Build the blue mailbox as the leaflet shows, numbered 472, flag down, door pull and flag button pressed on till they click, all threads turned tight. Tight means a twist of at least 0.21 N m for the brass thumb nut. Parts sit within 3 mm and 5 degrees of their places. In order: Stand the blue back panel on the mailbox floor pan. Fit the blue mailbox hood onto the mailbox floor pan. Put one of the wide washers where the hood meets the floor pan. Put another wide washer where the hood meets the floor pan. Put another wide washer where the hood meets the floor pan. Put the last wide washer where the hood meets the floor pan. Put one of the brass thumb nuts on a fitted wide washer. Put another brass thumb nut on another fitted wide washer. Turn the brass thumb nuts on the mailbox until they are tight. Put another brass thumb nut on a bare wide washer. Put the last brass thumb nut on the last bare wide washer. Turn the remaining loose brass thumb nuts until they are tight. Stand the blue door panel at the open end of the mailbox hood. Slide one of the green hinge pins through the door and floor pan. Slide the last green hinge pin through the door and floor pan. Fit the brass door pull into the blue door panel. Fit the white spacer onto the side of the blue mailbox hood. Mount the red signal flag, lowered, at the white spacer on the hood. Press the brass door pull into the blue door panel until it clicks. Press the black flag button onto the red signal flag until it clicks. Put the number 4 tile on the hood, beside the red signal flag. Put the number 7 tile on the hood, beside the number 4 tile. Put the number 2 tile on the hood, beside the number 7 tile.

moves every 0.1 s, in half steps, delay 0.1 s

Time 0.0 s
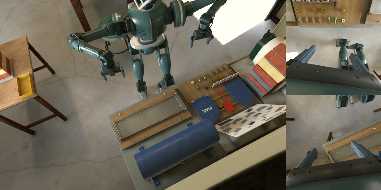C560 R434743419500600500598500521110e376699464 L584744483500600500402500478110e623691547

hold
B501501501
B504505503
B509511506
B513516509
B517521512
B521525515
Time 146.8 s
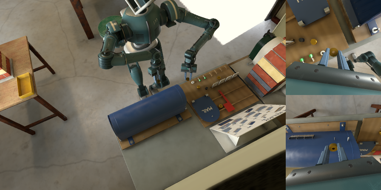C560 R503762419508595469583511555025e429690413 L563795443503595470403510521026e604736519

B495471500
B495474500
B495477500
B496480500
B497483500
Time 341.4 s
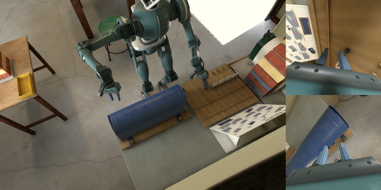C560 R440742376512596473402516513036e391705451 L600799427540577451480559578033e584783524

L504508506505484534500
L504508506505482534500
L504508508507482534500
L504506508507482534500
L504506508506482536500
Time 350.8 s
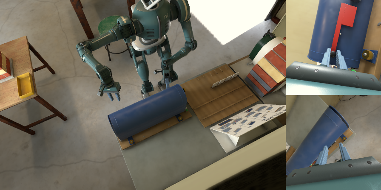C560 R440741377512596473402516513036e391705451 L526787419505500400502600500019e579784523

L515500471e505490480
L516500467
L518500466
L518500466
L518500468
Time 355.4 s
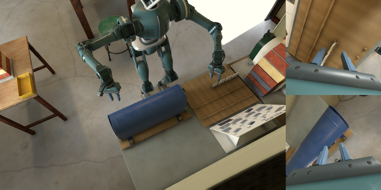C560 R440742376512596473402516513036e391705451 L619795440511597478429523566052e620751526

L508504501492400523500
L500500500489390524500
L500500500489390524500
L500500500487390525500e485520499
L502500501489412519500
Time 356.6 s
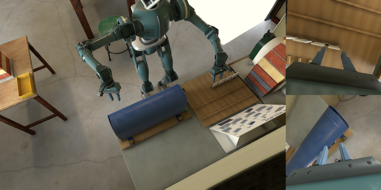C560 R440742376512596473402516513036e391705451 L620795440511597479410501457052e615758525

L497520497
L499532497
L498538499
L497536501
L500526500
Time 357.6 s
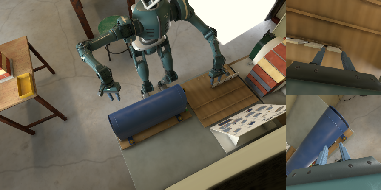C560 R440742376512596473402516513036e391705451 L620805439511597479409501458048e613761526

L500500500500500500500
hold
hold
hold
L500484500
L499468502
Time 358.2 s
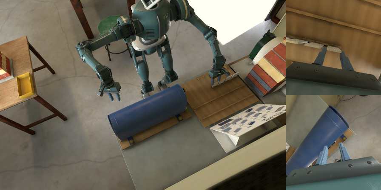C560 R440742376512596473402516513036e391705451 L620804440510597479409501458044e613761526

L495462515
L484468533
L464458549499500504500
L445444559495500509500
L434438561494500511500
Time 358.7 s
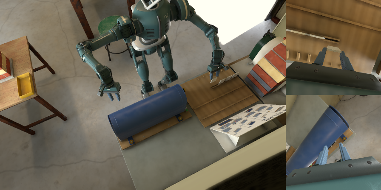C560 R440742376512596473402516513036e391705451 L612792449508597477410497458044e617759533

L429440557496502511500
L422440553496502511500
L426444546497500509500e510488512
L451466529498500506500e511486506
L481488510
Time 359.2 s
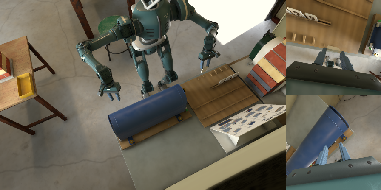C560 R440742377512596473402516513036e391705451 L595778461501596473410489458044e619757539

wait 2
L500500500
hold
B501499500
B502495500
B504488500
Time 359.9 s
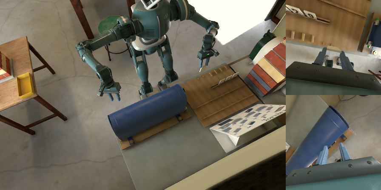C560 R440742376512596473402516513036e390705450 L594778460500596473410489458044e619757539

B507482500
B509477500
B510473500
B511469500
B513466500
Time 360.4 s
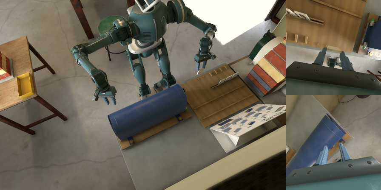C560 R431742368512596473402516513036e381705441 L586778452500596473410489458044e609757529

B514464500
B514463500
B513463500
B513465500
B512468500
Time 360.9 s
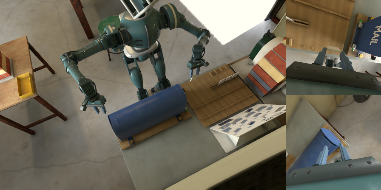C560 R416742353512596473402516513036e366705426 L571778437500596473410489458044e595757514

B511471500
B509475500
B507480500
B505486500
B503492500
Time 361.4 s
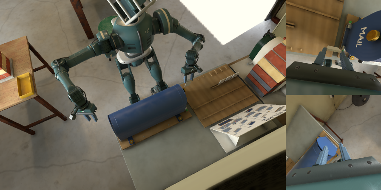C560 R406742343512596473402516513036e357705417 L561778427501596473410489458044e585757505

hold
hold
hold
hold
hold
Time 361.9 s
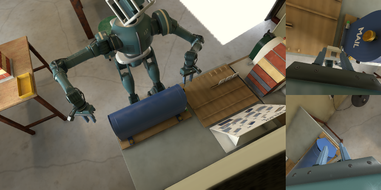C560 R406742342512596473402516513036e357705416 L561778426500596473410489458044e585757505

L464476517499500504500e513478498
L427454531497502508500e526456492
L407444535497502509500e528448480
L403448527499504510500e517456459
L399454515499504510500e504466436
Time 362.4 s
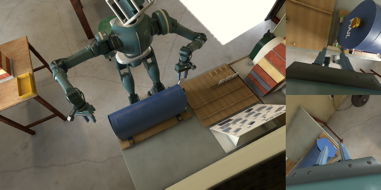C560 R405742342512596473402516513036e357705416 L548770431497596471410484459044e589750503

L395458503499504510500e494466415
L395466490500504506500e482454396
L395472477504504501500e472442382
L400482464503502497500e458434379
L404488455502498494500e444438384
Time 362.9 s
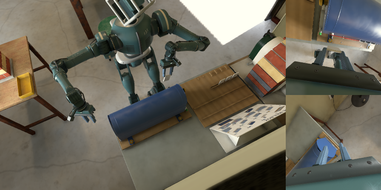C560 R406742342512596473402516513036e357705416 L521760430491595471410480462044e586739479

L406496449500498494500e433442395
L410502442500498494500e423456407
L414510437499498496500
L417518434499498496500
L422526432498498495500
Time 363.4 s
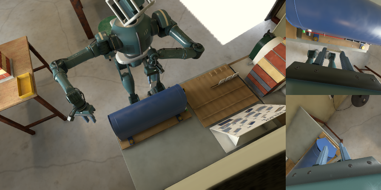C560 R405742342512596473402516513036e357705416 L495760414498596472410486460044e563726448

L427534431498498495500
L437544437497498497500
L451550446499498497500
L467550461
L480544474
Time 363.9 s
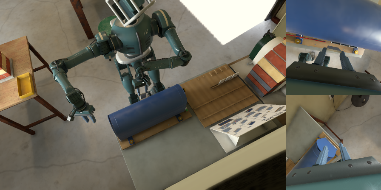C560 R405742342512596473402516513036e357705416 L479771398504596471410491458044e546729440

L492534487
L498520493
L499510496
L501504498
hold
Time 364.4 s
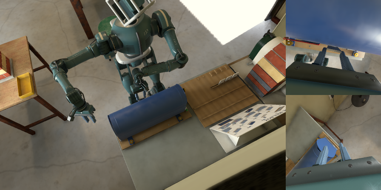C560 R406742342512596473402516513036e357705416 L477777395503596471410490458044e544732440

hold
L500500500
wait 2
L502504494
L503508491
L505510493
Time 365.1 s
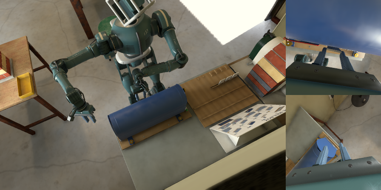C560 R405742342512596473402516513036e357705416 L478778394503596471410490458044e544732440

L503508497
L506504502
L508502503
L502504501503500491500e486486493
L494510498509498482500
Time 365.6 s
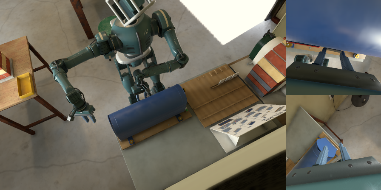C560 R406742342512596473402516513036e357705416 L479780394505596472410492458044e544732440

L493516495508498484500
L495522496503500491500
L499526497
L499526497502500501500
L501518498
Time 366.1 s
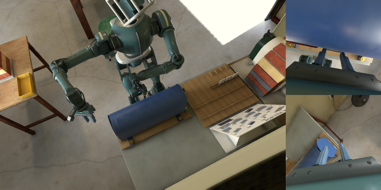C560 R405742342512596473402516513036e357705416 L478785393513596476410501457044e538733439

L501510498502500501500
L501504498502500501500
hold
hold
hold
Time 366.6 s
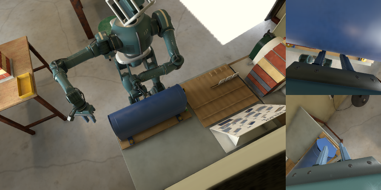C560 R405742342512596473402516513036e357705416 L478787393512597478410502457044e538734439

L500500500498500499510
L500500500498500499507
hold
hold
L499492502
L495480507
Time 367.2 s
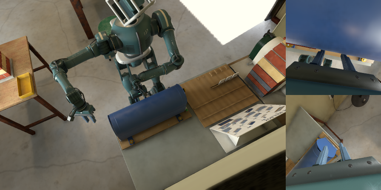C560 R405742342512596473402516513036e357705416 L478786393512597477410502457051e538734439

L505460523
L526442547502500501500
L552438563
L571448568504500499500e581472523
L586464569e592466533
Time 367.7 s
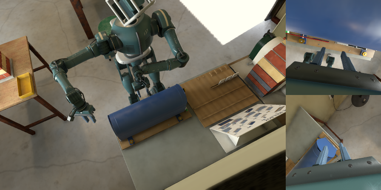C560 R406742342512596473402516513036e357705416 L486773405512597478410501457051e550728442

L593474565507500498500e595462543
L601484562507500498500e598460554
L605492557507502498500e595474566
L605496552509502499500e590486575
L606500548509500499500
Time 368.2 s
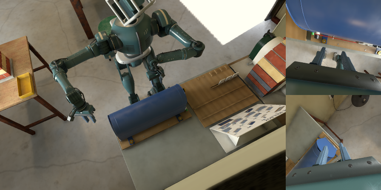C560 R405742342512596473402516513036e356705416 L512768421512598483409504459051e575721457

L609504545509500499500
L610508542509502499500
L609510539508502501500
L610512537508500501500
L609516533508500501500
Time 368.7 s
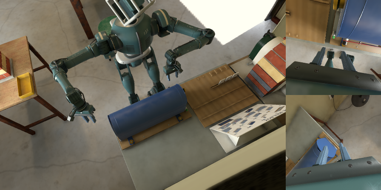C560 R405742342512596473402516513036e357705416 L538770432511599489409506460051e590721479

L610518531510502501500
L611518529509502503500
L609520526507500505500
L609522526507500505500
L608522524506502506500
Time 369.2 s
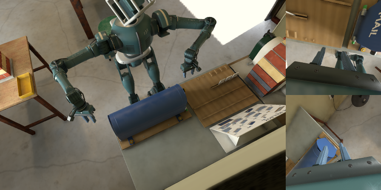C560 R405742342512596473402516513036e357705416 L567775440507600496408505461051e598721506

L609522522504502508500
L609524522501500509500
L608524519497498508500
L608524518494498506500
L609524516492498504500
